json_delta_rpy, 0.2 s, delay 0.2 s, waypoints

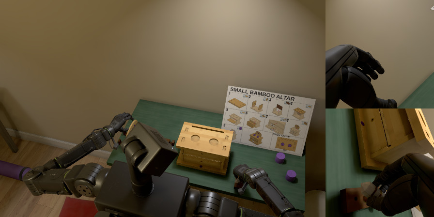R 427 -296 77, 20 -11 -97, 68 73 6, 12, tips 14 28 104, 19 52 106, 4 52 105, -11 47 102, -23 48 92. L 510 271 204, 66 -24 -71, -67 24 -70, 43, tips 12 -11 104, 18 -67 105, 3 -67 105, -10 -67 102, -24 -69 92. Base. Camera -415 -268 1342, 66 25 -70, 30 -95 -6

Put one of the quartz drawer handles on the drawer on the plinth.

{"right": {"position": {"x": -5.6, "y": 21.4, "z": -0.4}, "rotation": {"roll": -11.5, "pitch": -14.2, "yaw": 25.6}, "grip": 0.01, "thumb": {"thumb_x": 0.0, "thumb_y": 28.0, "thumb_z": -13.0}, "index": {"index_x": -2.8, "index_y": -19.1, "index_z": -7.3}, "middle": {"middle_x": -0.7, "middle_y": -6.1, "middle_z": -3.5}, "ring": {"ring_x": 0.5, "ring_y": -3.2, "ring_z": -1.3}}, "left": {"position": {"x": -0.7, "y": 0.2, "z": 0.3}, "rotation": {"roll": 0.0, "pitch": -0.2, "yaw": -0.1}, "grip": 0.54, "thumb": {"thumb_x": 0.2, "thumb_y": 0.1, "thumb_z": 0.0}, "middle": {"middle_x": -0.9, "middle_y": 0.1, "middle_z": 0.1}, "ring": {"ring_x": 0.0, "ring_y": -0.2, "ring_z": 0.0}, "little": {"little_x": -0.1, "little_y": -0.1, "little_z": 0.0}}, "base": {"forward": -0.1, "left": 0.1, "turn_left": 0.0}}
